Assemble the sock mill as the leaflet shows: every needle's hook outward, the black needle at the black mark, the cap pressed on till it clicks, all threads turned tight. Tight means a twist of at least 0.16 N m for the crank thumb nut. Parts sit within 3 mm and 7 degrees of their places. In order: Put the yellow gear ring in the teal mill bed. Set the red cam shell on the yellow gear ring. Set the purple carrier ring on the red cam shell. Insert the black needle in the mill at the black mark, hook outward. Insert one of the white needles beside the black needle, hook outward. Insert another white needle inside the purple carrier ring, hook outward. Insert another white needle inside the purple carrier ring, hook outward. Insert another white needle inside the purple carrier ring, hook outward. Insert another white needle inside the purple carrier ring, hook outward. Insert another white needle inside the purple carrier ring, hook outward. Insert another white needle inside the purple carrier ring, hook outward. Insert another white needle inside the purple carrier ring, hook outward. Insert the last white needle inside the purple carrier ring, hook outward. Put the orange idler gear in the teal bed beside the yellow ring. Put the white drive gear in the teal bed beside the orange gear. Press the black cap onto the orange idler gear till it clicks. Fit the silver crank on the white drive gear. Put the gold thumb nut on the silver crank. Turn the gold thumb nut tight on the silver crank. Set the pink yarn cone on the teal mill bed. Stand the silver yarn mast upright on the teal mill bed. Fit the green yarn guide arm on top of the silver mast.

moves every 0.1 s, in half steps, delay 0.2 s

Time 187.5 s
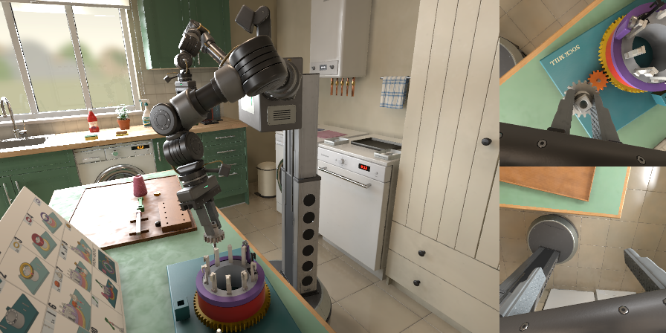C517 R420528604500600500428500570110e426436663 L471584413528595486458499409023e502487416

hold
hold
hold
L500500500
L500506500
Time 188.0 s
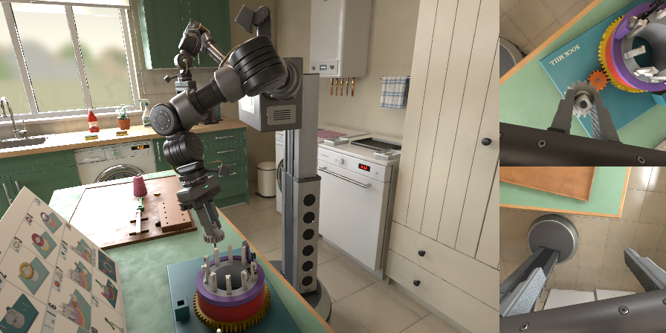C517 R420528604500600500428500570110e426436663 L471585412528595486458499409023e502487416

L498510500
L498512500502500500500
L498512501
L500512502
L502512500
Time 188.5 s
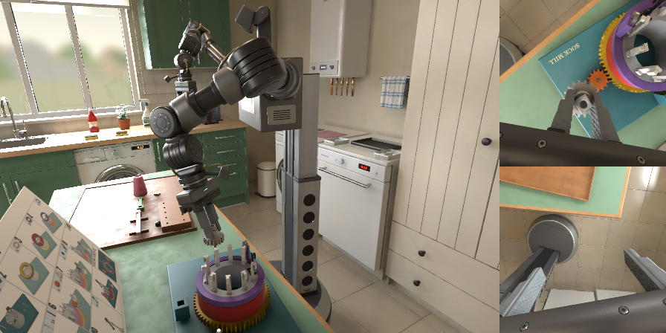C517 R420528604500600500428500570110e426436663 L471587412528595487458500409023e502488416

L502510500
L500508500
hold
hold
hold
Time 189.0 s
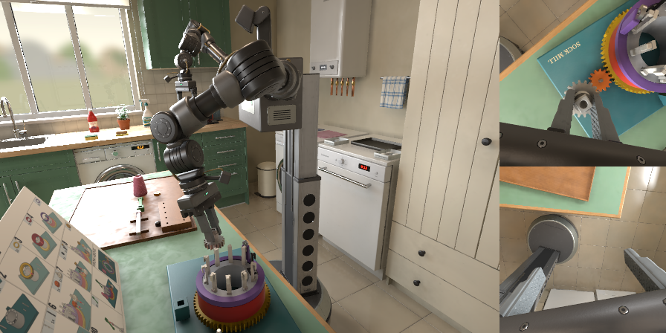C517 R420528604500600500428500570110e426436663 L471589412528595487458500409023e501489416

L500516500
L500532500
L500544500
L500544500
L500542500
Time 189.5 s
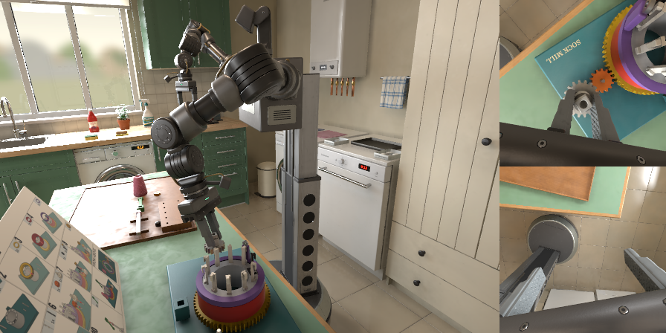C517 R420528604500600500428500570110e426436663 L471593412528595487458500409023e500491416

L500538502e491528502
L500524500e498520500
Le502510499
L500500500
hold
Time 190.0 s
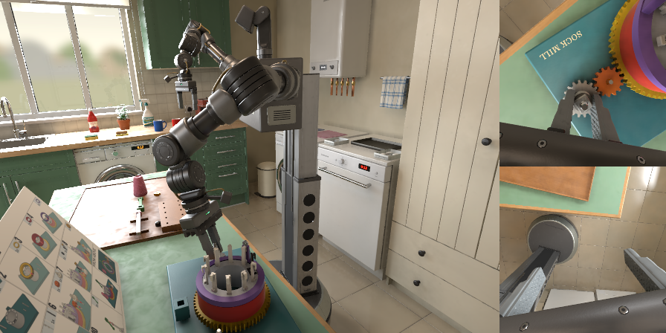C517 R420528604500600500428500570110e427436663 L471602412528595487458500409023e497497416

hold
L500500500500500500510
hold
hold
hold
L500486500
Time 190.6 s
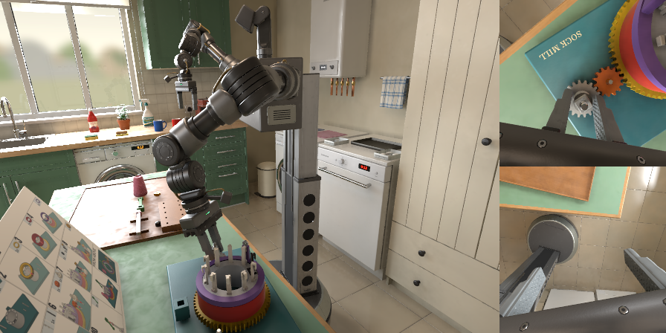C517 R420528604500600500428500570110e426436663 L471602412528595487458500409033e498497416

L500462500
L491438504500498500500
L477424511500494502500
L449438523500486502500
L418468536500476502500
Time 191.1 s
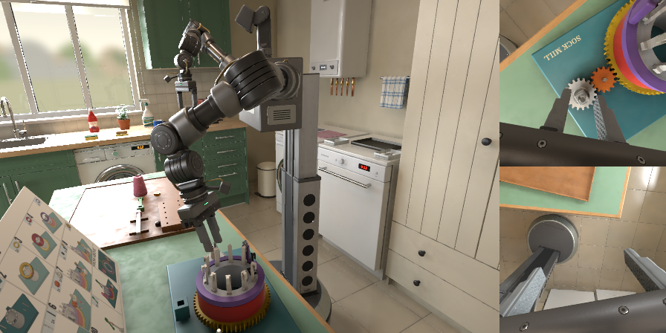C517 R420528604500600500428500570110e426436663 L470594413528595487459500409033e499494416

L397496546502468500500
L389512552502466500500
L394518559501466502500e397506554
L401518569500466502500e399504561
L412516578500466502500e412508559
